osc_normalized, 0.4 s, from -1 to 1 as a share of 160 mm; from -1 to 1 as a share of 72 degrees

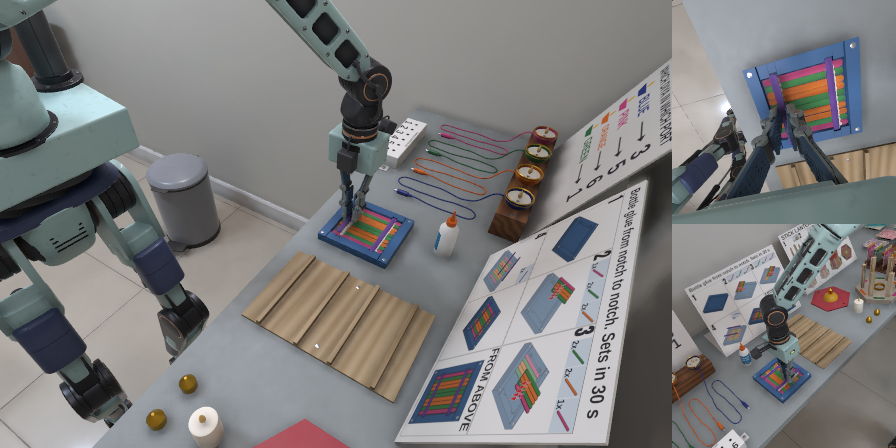R 420 401 47, -1 -1 -100, 99 13 -1, 10. Base. Camera 762 -125 606, -42 58 -69, 79 61 3

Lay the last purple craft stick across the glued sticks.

[-0.005, 0.004, -0.039, -0.003, 0.000, 0.004, 0.88, 0.000, 0.000, 0.000]
